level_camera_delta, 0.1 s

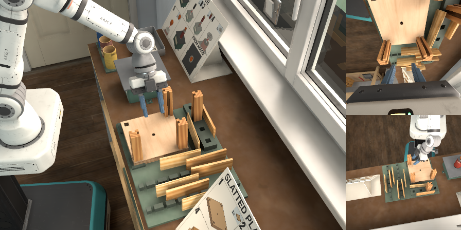R -78 921 869, 15 88 -45, 95 0 31, 44. Camera 1138, -1 73 68, 100 2 0

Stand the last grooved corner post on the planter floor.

R541500535515500505500
